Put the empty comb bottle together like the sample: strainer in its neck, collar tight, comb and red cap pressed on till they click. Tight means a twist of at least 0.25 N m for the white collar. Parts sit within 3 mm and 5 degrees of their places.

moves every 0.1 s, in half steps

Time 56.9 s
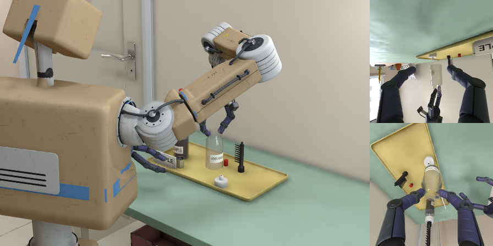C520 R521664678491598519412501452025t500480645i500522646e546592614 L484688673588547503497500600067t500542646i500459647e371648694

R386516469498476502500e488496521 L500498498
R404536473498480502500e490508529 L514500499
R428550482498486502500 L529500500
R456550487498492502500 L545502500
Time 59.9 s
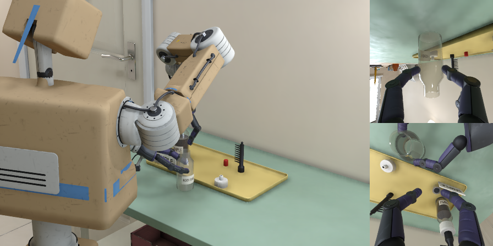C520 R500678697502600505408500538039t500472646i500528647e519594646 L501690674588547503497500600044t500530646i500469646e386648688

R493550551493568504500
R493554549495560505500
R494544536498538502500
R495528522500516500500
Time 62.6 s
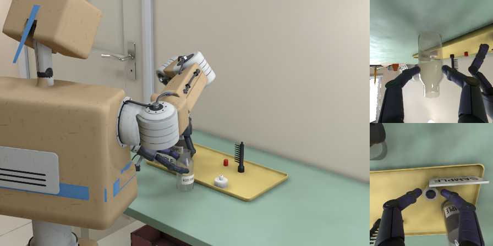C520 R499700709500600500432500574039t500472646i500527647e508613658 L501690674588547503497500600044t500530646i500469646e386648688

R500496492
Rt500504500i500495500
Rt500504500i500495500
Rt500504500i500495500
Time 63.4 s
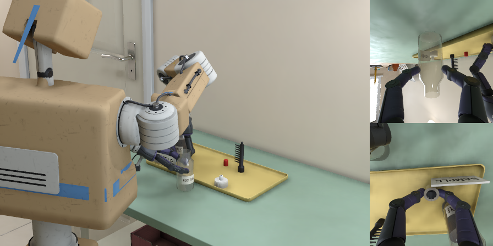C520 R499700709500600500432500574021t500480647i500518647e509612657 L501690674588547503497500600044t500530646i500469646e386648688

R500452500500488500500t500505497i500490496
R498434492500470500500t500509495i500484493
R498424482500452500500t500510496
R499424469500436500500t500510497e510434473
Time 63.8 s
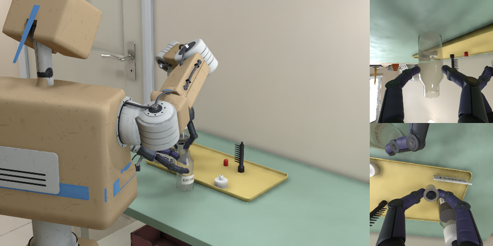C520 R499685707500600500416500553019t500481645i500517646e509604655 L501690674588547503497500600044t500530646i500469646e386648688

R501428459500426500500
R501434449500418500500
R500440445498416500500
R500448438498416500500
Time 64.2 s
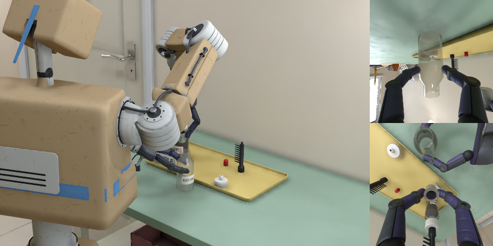C520 R500672697500600500400500496019t500481645i500517646e515590646 L501690674588547503497500600044t500530646i500469646e386648688

R499454433498418500500
R500464428498424500500e527458449
R500472426498432500500
R500482436498452500500
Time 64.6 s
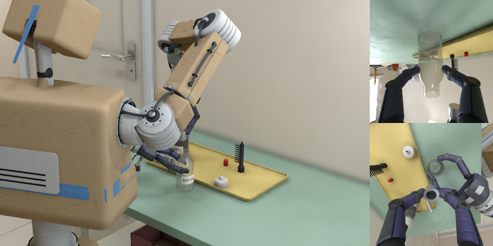C520 R500666682500600500416500446019t500481645i500517646e521580634 L501690674588547503497500600044t500530646i500469646e386648688

R498490455500474500500
R498498474
R498500484
hold
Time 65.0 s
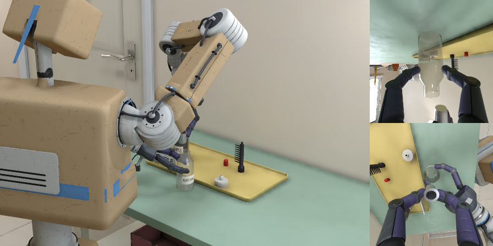C520 R500666677500600501420500440019t500481645i500517646e525579629 L501690674588547503497500600044t500530646i500469646e386648688

R497496497498500500500
hold
hold
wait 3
R496498501
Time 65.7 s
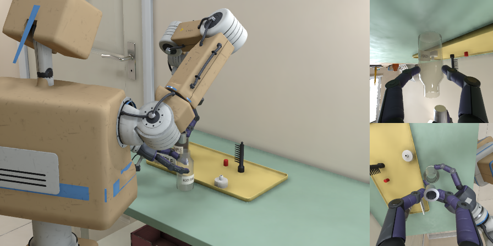C520 R500666677499600500420499440019t500481645i500517646e525579629 L501690674588547503497500600044t500530646i500469646e386648688

hold
hold
hold
R505504485
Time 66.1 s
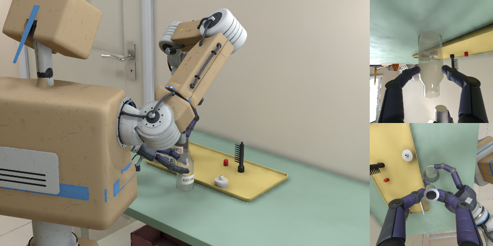C520 R500666677499600500420499440019t500481645i500517646e525579630 L501690674588547503497500600044t500530646i500469646e386648688

R513512475
R513518476
R506520488
R499520496
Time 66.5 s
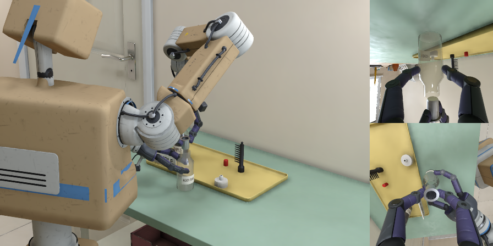C520 R502670673499600500420499440019t500481645i500517646e529581628 L501690673588547503497500600044t500530646i500469646e386648688

R497520497
R497516497
R498512498
R498506498
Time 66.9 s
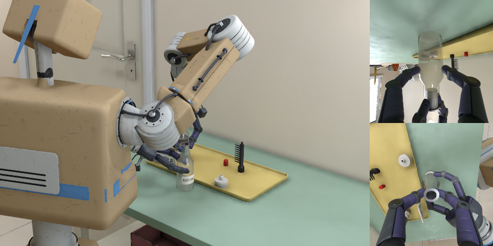C520 R502674673499600500420499440019t500481645i500517646e530583629 L501690674588547503497500600044t500530646i500469646e386648688

hold
hold
hold
R498498498t500505498i500493498
R498502498t500501500i500499500
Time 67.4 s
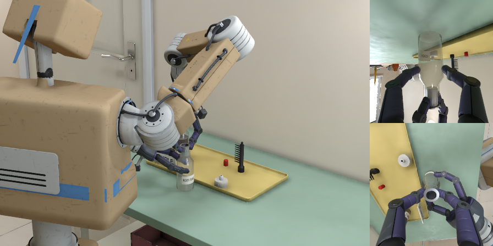C520 R502674673499600500420499440019t500481645i500517646e530584629 L501690674588547503497500600044t500530646i500469646e386648688

R498504498t500498500i500502500
R498508498t500496500i500504500
R498510498t500489500i500512501
R500506498t500484500i500519501
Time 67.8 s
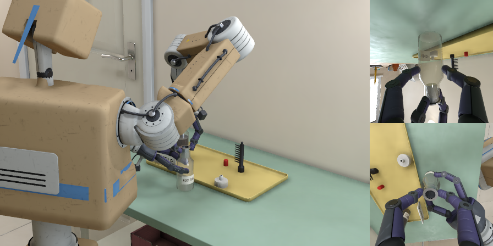C520 R502676673499600500420499440034t500473646i500523646e530584630 L501690674588547503497500600044t500530646i500469646e386648688

R500488498502494498500t500488500i500521501
R500466498502484498500t500496500i500509500
R505466497500462500500i500501500
R515476501500442500500
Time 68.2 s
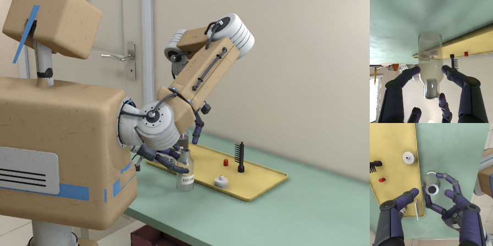C520 R504671673500600500433500426053t500465646i500535646e529582628 L501690674588547503497500600044t500530646i500469646e386648688

R523492501500430500500i500497500e512508497
R525502502500426500500e514514499
R525510501502424500500
R525514501502420500500e515518501
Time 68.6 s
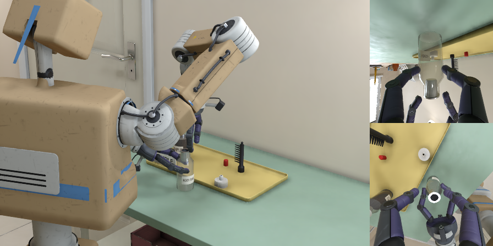C520 R510672674500600500481500402051t500466646i500533646e532583626 L501690674588547503497500600044t500530646i500469646e386648688

R527518500500420500500e515522505
R531522501500418500500e513520505
R535526502502418500500e517526504
R540532503502420500500e521532503
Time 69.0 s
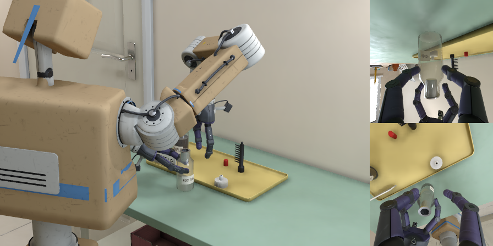C520 R517678674499600500540500408051t500466646i500533646e536588626 L501690674588547503497500600044t500530646i500469646e386648688

R552548504502444498500e528546504
R562560502502470498500e528552506
R551552501e525548502
R531534501e517536502
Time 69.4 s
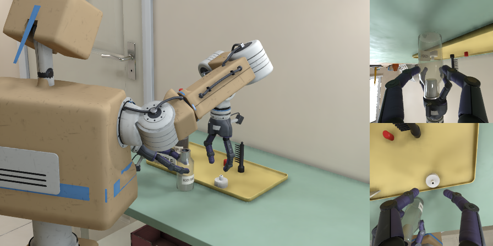C520 R528689675500600500557500418051t500466646i500533646e542597627 L502690674588547503497500600044t500530646i500469646e386648688

R513516501e509524504
R504508499
hold
R498498498500500500500
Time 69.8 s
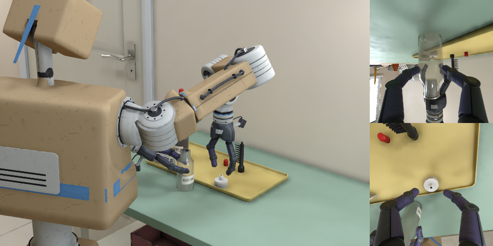C520 R530691675500600500557500418051t500466646i500533646e543601627 L501690674588547503497500600044t500530646i500469646e386648688

R498496498
hold
hold
hold
R498516498
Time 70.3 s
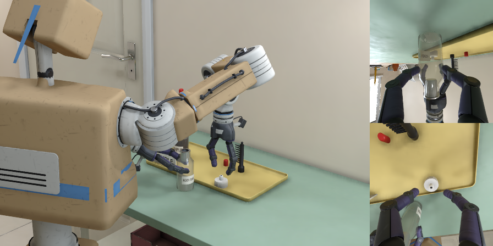C520 R530692675500600500557500418051t500466646i500533646e543601627 L501690674588547503497500600044t500530646i500469646e386648688

R498534498
R498540498
R498536498e506534509
R498526498e506532507
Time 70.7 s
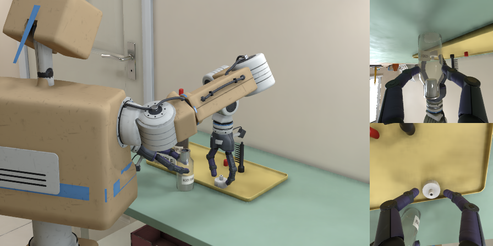C520 R530700675500600500557500418051t500466646i500533646e544606629 L501690674588547503497500600044t500530646i500469646e386648688

R500516498
R498508498
R498504498
R498502498
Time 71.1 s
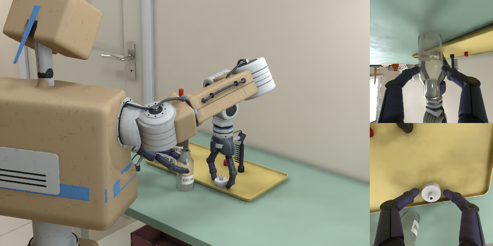C520 R530703675500600500557500418051t500466646i500533646e544609629 L501690674588547503497500600044t500530646i500469646e386648688

hold
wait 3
Rt500505500i500496500
R496496501
Ri500496500
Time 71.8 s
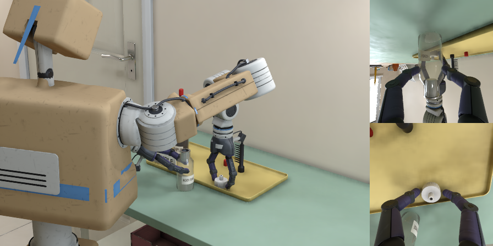C520 R530703676500600500557500418045t500469646i500531646e544609629 L501690674588547503497500600044t500530646i500469646e386648688

Rt500505500i500496500
Ri500496500
R497492497t500504500i500496500
R497476497t500501500i500499500
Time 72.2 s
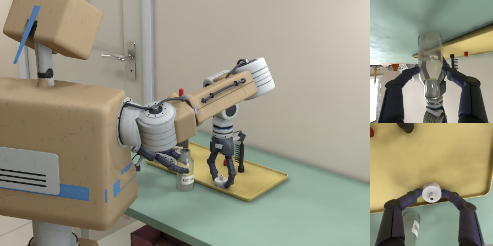C520 R530703676500600500557500418038t500473646i500528646e544609629 L501690674588547503497500600044t500530646i500469646e386648688

R496456499500498500500t500510497i500485496
R491432498500490500500t500520493i500471489
R481414496500484500500t500527489i500462482
R465402492500476500500t500526489i500463483
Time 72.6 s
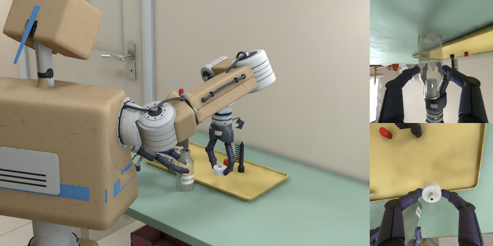C520 R528690675500600501562501422034t500475645i500526646e544602627 L501690674588547503497500600044t500530646i500469646e386648688

R449396491500470500500t500527489i500462483e468426493
R436406488498468498500t500526489e457424500
R423414485498466498500e451426499
R414440483498470500500e456446504
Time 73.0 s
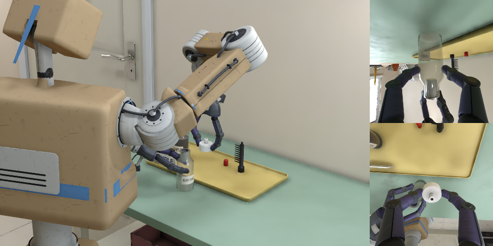C520 R516670674500600501579500438033t500476645i500526646e536587625 L501690674588547503497500600044t500530646i500469646e386648688

R416464482498476500500
R436486488498484500500
R457500491
R478504495498498502500
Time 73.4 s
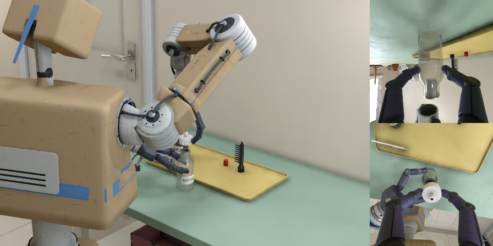C520 R502666671501600500586500448033t500476645i500526646e531582627 L501690674588547503497500600044t500530646i500469646e386648688

R487504497
hold
hold
hold
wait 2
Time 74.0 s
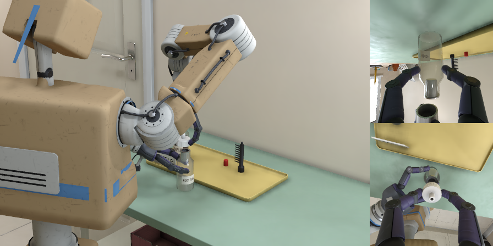C520 R501667671500600500586500449033t500476645i500526646e531583627 L501690674588547503497500600044t500530646i500469646e386648688

R501508506
R507518513
R505522511
R501520504
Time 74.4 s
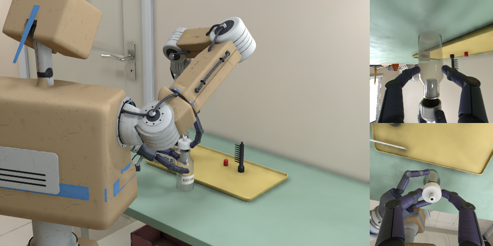C520 R502671673499600500586500449033t500476645i500526646e531585629 L501690674588547503497500600044t500530646i500469646e386648688

R498518498
R498518498
R498516498
R498510498
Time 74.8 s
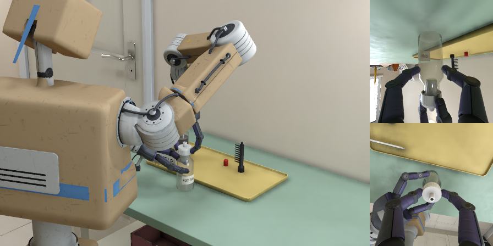C520 R502675673500600500586500449033t500476645i500526646e531587631 L501690673588547503497500600044t500530646i500469646e386648688

hold
R497500497
hold
hold
R498502498500532500500
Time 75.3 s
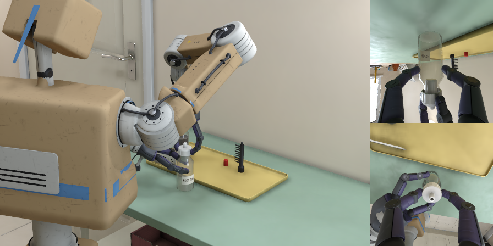C520 R502676673500600500585500447033t500476645i500526646e532587631 L501690673588547503497500600044t500530646i500469646e386648688

R498502498500566500500
R498502498500592500500e501510506
R498502498500606500500
R497502497500614500500
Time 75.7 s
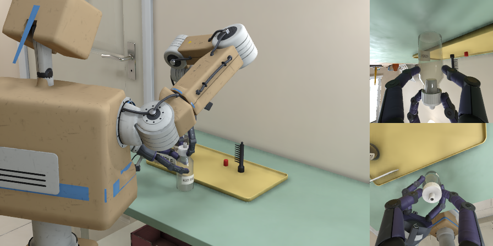C520 R502676674500600500533500406033t500476645i500526646e533589631 L501690673588547503497500600044t500530646i500469646e386648688

R498502498500614500500
R498502498500614500500e495498503
R496502499498612500500
R495502497498614500500
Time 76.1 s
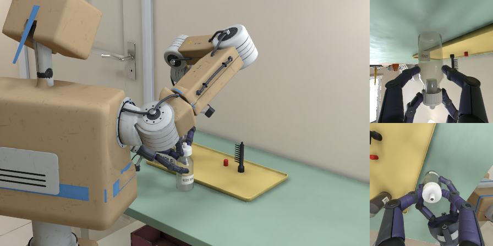C520 R502676674500600500453500412033t500476645i500526646e533589631 L501690674588547503497500600044t500530646i500469646e386648688

R498502498500614500500e502512508
R498502498500614498500e495496503
R498502498500614500500e493496504
R496502499500614500500
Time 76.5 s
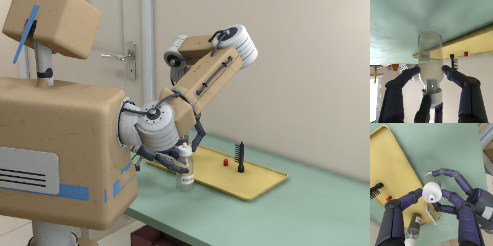C520 R502676674500600500407500465033t500476645i500526646e533589632 L501690674588547503497500600044t500530646i500469646e386648688

R498502498500614500500e501508506
R498502498498612500500e495498503
R498502498500612500500
R496502499500612500500e501508506
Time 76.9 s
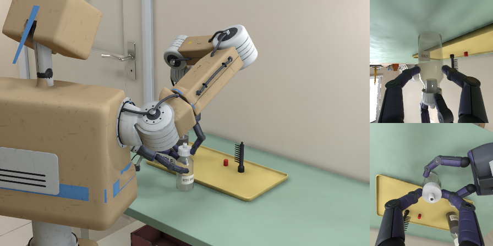C520 R503676673500600500415500553033t500476645i500526646e533590632 L501690674588547503497500600044t500530646i500469646e386648688

R498502498500616500500
R498502498500612500500e497498503
R498502498500610500500
R498502498500594500500
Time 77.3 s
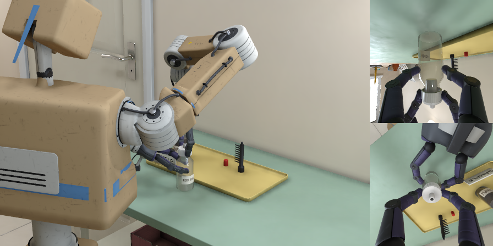C520 R502676673500600500479500598033t500476645i500526646e533590632 L501690674588547503497500600044t500530646i500469646e386648688

R498502498500574500500e501508504
R498502498500544500500
hold
hold
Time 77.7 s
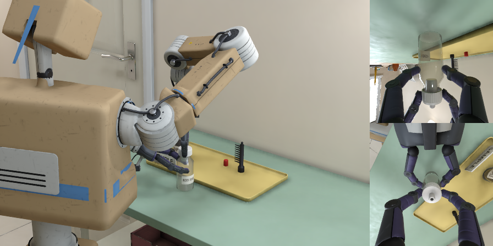C520 R502676673500600500505500600033t500476645i500526646e533590632 L501690674588547503497500600044t500530646i500469646e386648688

hold
R498500498t500513496i500479494
R498496498t500501500i500499500
Rt500498500i500502500
R498494500500494500500t500497500i500504500
R498494500500462500500t500495500i500505500
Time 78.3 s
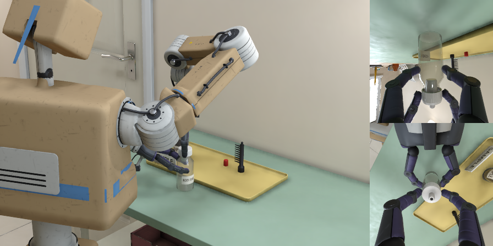C520 R502676673500600500503500600039t500472645i500528646e533590632 L501690674588547503497500600044t500530646i500469646e386648688

R496496501500426500500t500494500
R496498499500400500500e490488502
R497496497500390500500
R497496497502386500500t500500501
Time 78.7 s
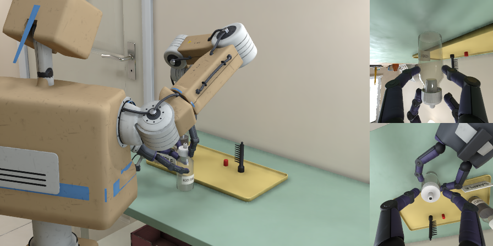C520 R502676674500600500441500581048t500467645i500532646e532588631 L501690674588547503497500600044t500530646i500469646e386648688

R498498498502386500500
R498498498500382500500e490488500
R497496497500382500500
R497496497500382500500
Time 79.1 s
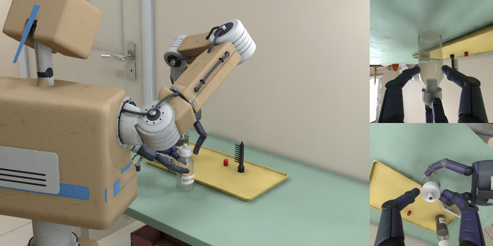C520 R502676673500600500400500509048t500467646i500532646e531586631 L501690674588547503497500600044t500530646i500469646e386648688

R497498497500382500500
R498498498502382500500
R498496498502382500500
R500496498500384500500
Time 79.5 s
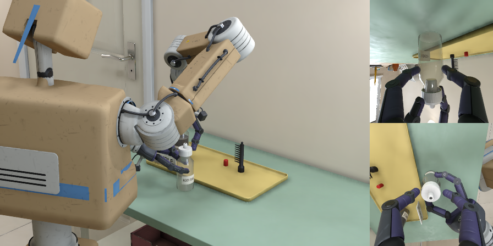C520 R502676673500600500421500438048t500467646i500532646e530584630 L501690674588547503497500600044t500530646i500469646e386648688

R498498498500384500500e503510505
R498498498502382500500
R500498498502382500500
R498496498500384500500e498502502
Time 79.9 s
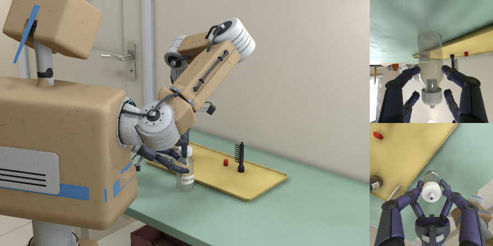C520 R502676673500600500506500400048t500467646i500532646e530585630 L501690674588547503497500600044t500530646i500469646e386648688

R498496498500384500500
R500498498500382500500
R498496498502386500500e501504504
R498496498502398500500
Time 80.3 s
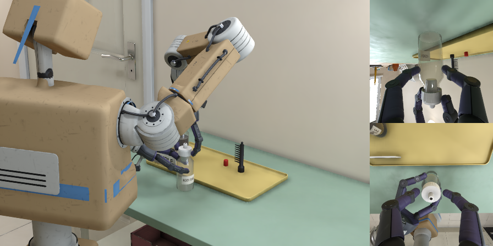C520 R502676673500600500578500438048t500467646i500532646e530585630 L501690674588547503497500600044t500530646i500469646e386648688

R498498498500414500500
R498498498500448500500
R498496498500482500500
hold
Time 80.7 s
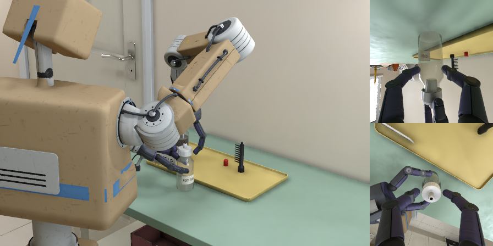C520 R502676673500600500597500475048t500467646i500532646e530585630 L501690674588547503497500600044t500530646i500469646e386648688

hold
Rt500506500i500496501
hold
Rt500506499i500495500
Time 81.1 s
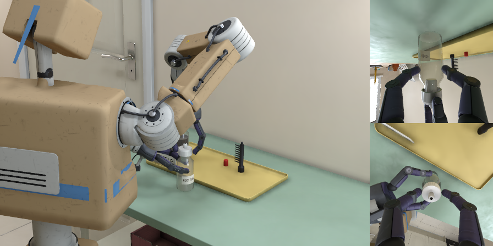C520 R502676673500600500597500474040t500472646i500529647e530585630 L501690674588547503497500600044t500530646i500469646e386648688

Rt500506500i500495500
Rt500501500i500494500
Rt500505498i500493498
Rt500515494i500478492
Rt500525490i500466485
Rt500527489i500462482
Rt500527489
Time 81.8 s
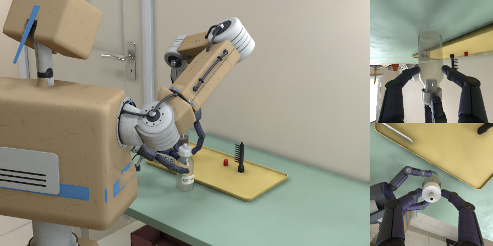C520 R503676673500600500597500474034t500475645i500526646e530585630 L501690674588547503497500600044t500530646i500469646e386648688

Rt500527489i500462482
R498498498
R498500498500504500500
R498502498500530500500
R499504496500562500500
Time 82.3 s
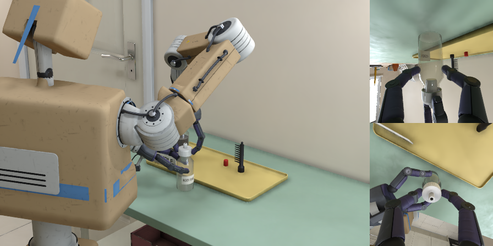C520 R502676674500600500594500466033t500475645i500526646e530585630 L501690674588547503497500600044t500530646i500469646e386648688

R499504496500586500500
R497504497500602498500
R497504497498608498500
R497504497500610500500
